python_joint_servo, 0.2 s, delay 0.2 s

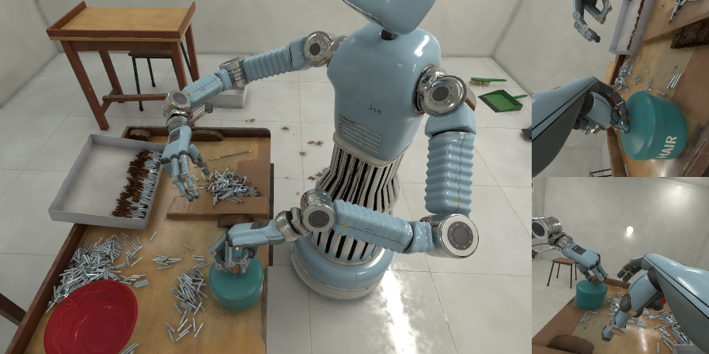R joints 35 62 -16 92 -58 49 148, 586 -169 172, -10 55 -83, 72 62 32, 108, tips 16 23 126, 26 155 127, 7 155 127, -10 63 72, -21 61 63. L joints 51 42 -35 104 39 -54 -14, 653 50 101, 42 26 -87, -55 83 -2, 14, tips 16 -71 128, 25 -103 126, 6 -101 126, -9 -65 58, -22 -63 51. Torso joints 263. Camera 856 366 782, -48 -50 -72, -72 69 0
right.servo_j([0.612, 1.089, -0.279, 1.600, -1.011, 0.852, 2.584])
right.gripper.move(0.108)
right.move_thumb(0.016, 0.023, 0.126)
right.move_index(0.026, 0.155, 0.127)
right.move_middle(0.007, 0.155, 0.127)
right.move_ring(-0.010, 0.063, 0.072)
right.move_little(-0.021, 0.061, 0.063)
left.servo_j([0.894, 0.741, -0.617, 1.810, 0.681, -0.948, -0.238])
left.gripper.move(0.014)
left.move_thumb(0.016, -0.071, 0.128)
left.move_index(0.025, -0.103, 0.126)
left.move_middle(0.006, -0.101, 0.126)
left.move_ring(-0.009, -0.065, 0.058)
left.move_little(-0.022, -0.063, 0.051)
torso.move(0.263)

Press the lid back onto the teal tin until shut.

right.servo_j([0.615, 1.089, -0.281, 1.600, -1.011, 0.853, 2.585])
right.move_thumb(0.016, 0.022, 0.127)
right.move_index(0.026, 0.155, 0.128)
right.move_little(-0.020, 0.061, 0.063)
left.servo_j([0.903, 0.745, -0.615, 1.813, 0.692, -0.961, -0.236])
left.gripper.move(0.043)
left.move_thumb(0.016, -0.060, 0.127)
left.move_index(0.026, -0.123, 0.127)
left.move_middle(0.007, -0.117, 0.127)
left.move_ring(-0.009, -0.062, 0.064)
left.move_little(-0.021, -0.061, 0.057)
